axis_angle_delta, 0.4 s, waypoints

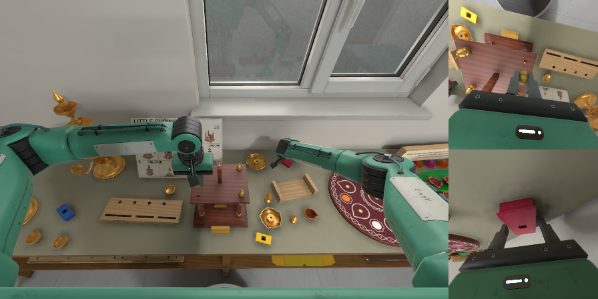R 774 -360 23, 43 -46 -77, 73 69 0, 68. L 466 88 259, 0 0 -100, -2 100 0, 18. Base. Head 0 47. Camera 137 0 770, 68 0 -73, 0 -100 0

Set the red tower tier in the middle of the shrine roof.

right position: -0.1 0.0 -0.2; rotation: -0.93 0.05 0.38 0.2; gripper: 2.8
left position: 0.0 0.0 0.0; gripper: 0.0
base: 0.0 0.0 0.0
head: -0.1 0.0
